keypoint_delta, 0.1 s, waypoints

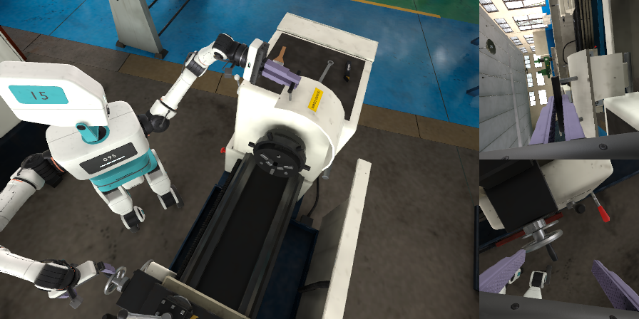R -461 1039 46, 0 100 0, -84 0 -54, 128. L 216 518 582, 88 8 -46, -7 100 3, 13. Camera 2081, 7 87 49, 100 -8 0

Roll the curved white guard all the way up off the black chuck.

R500500499500500501500501501 L557470473505459502499485505
